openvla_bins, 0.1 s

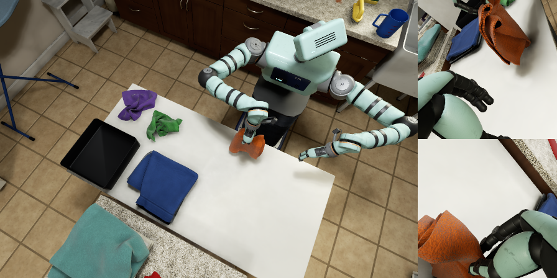R 186 -3 1096, 13 9 99, -43 90 -2, 7, tips 13 27 105, 18 46 106, 0 46 104. L 451 84 1081, -1 38 93, 99 -13 6, 45, tips 12 -11 104, 18 -68 105, 4 -67 105. Base. Camera 2014, 1 -37 -93

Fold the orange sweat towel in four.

129 122 124 135 131 127 2 128 128 128 128 128 128 128 128 128 128 128 128 128 128 128 141 128 128 128 128 128 128 128 128 128 128 128 128
